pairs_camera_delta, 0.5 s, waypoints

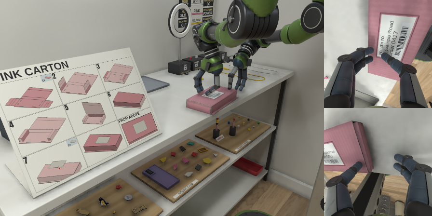R 331 -97 1197, -20 96 20, 66 -2 75, 72, tips 0 -45 145, 12 44 147, -12 44 147. L 176 -73 1089, -18 83 53, 76 46 -45, 17, tips 0 16 145, 12 -18 146, -12 -18 146. Base. Camera 429, 0 -92 -40

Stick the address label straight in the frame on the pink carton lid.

R: position x=+1 y=+5 z=+4 rotation rx=+0.9 ry=+0.3 rz=-0.7 grip=-15 thumb thumb_x=+0 thumb_y=+9 thumb_z=+0 index index_x=+0 index_y=+0 index_z=+0 middle middle_x=+0 middle_y=+0 middle_z=+0 | L: position x=+6 y=-4 z=+27 rotation rx=-0.1 ry=-0.1 rz=+0.3 grip=+3 thumb thumb_x=+0 thumb_y=+3 thumb_z=+1 index index_x=+0 index_y=+0 index_z=+0 middle middle_x=+0 middle_y=+1 middle_z=+0 | base forward=+0 left=+0 turn_left=+0.0
